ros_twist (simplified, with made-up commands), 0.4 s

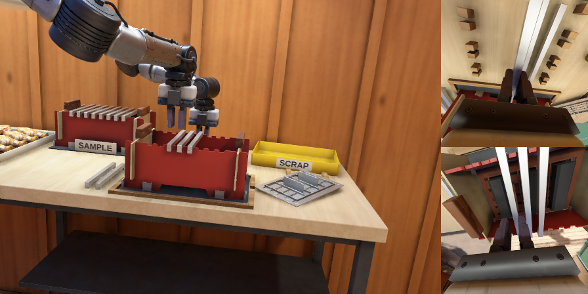R 466 46 1021, 0 0 -100, 100 0 0, 16. L 508 289 926, 0 0 -100, 100 -1 0, 11. Base. Camera 681 -945 1219, -9 97 -25, 99 11 7

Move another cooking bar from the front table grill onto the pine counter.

right_twist: {linear: {x: 0.003, y: 0.001, z: -0.019}, angular: {x: 0.00, y: 0.00, z: 0.00}}
right_gripper: {position: 0.016}
left_twist: {linear: {x: -0.002, y: 0.012, z: -0.082}, angular: {x: 0.00, y: 0.00, z: 0.00}}
left_gripper: {position: 0.006}
cmd_vel: {linear: {x: 0.000, y: 0.000}, angular: {z: 0.000}}
